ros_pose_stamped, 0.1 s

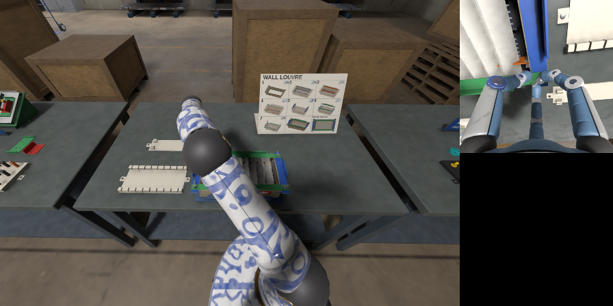R 546 286 942, 0 0 -100, 60 80 0, 19, tips 0 -18 147, 15 8 147, -15 9 147. Base. Head 0 49. Camera 18 151 1544, 66 0 -75, 0 -100 0
pose: {position: {x: 0.5464, y: 0.2857, z: 0.9423}, orientation: {x: 0.319, y: 0.948, z: 0.002, w: 0.000}}
gripper: {position: 0.0189}
thumb: {thumb_x: 0.0000, thumb_y: -0.0176, thumb_z: 0.1467}
index: {index_x: 0.0150, index_y: 0.0085, index_z: 0.1466}
middle: {middle_x: -0.0151, middle_y: 0.0091, middle_z: 0.1467}
base: {forward: 0.0000, left: 0.0000, turn_left: 0.000}
head: {pan: 0.002, tilt: 0.851}

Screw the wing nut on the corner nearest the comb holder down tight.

pose: {position: {x: 0.5445, y: 0.2879, z: 0.9420}, orientation: {x: 0.479, y: 0.878, z: 0.002, w: 0.001}}
gripper: {position: 0.0191}
thumb: {thumb_x: 0.0000, thumb_y: -0.0178, thumb_z: 0.1468}
index: {index_x: 0.0156, index_y: 0.0088, index_z: 0.1471}
middle: {middle_x: -0.0154, middle_y: 0.0088, middle_z: 0.1471}
